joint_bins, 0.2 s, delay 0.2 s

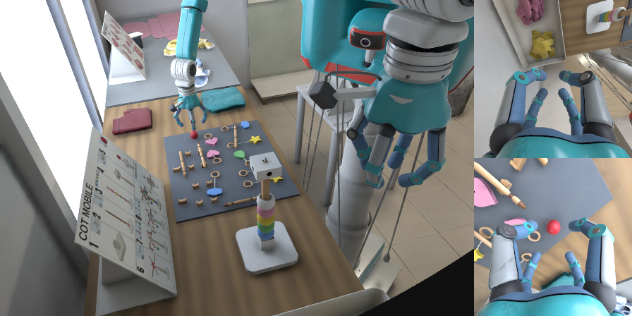R joints 38 86 -92 94 -96 34 -36, 278 -555 81, 0 0 -100, -55 -83 1, 65, tips 0 -40 123, 40 0 123, 0 39 123, -39 0 123. L joints 96 39 -70 43 -86 103 -65, 604 256 495, 0 0 -100, 0 -100 0, 30, tips 0 22 123, 22 0 123, 0 -22 123, -22 0 123. Torso joints 635. Base. Camera 946 348 771, -55 -56 -62, -68 73 -6

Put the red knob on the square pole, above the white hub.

128 128 128 128 128 128 128 123 128 131 128 125 128 128 128 125 128 131 128 128 128 128 128 128 128 128 128 61 128 128 128 128 128 128 128 128 128 128 128 128 128 128 128 128
